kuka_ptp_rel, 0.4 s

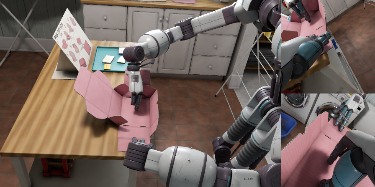R joints 57 37 -62 96 82 -65 -46, 605 -40 870, 0 0 -100, -1 100 0, 26, tips 21 26 153, 22 90 154, 9 54 93. L joints 34 48 -29 88 89 -78 -75, 593 324 825, 1 -4 -100, -3 100 -4, 35, tips 73 -128 91, 38 -177 119, 6 -190 125. Torso joints 549. Base. Camera 647 1052 1772, -4 -79 -61, -100 1 6

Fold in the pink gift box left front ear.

R: PTP_REL {A1 -0.66, A2 -0.26, A3 -0.07, A4 -0.16, A5 -1.54, A6 1.30, A7 1.87}
R: GRIP(25.5)
L: PTP_REL {A1 0.14, A2 -0.08, A3 -0.04, A4 -0.23, A5 0.02, A6 -0.05, A7 -0.12}
L: GRIP(19.8)
L: SET_middle({middle_x -0.2, middle_y 1.0, middle_z 0.2})
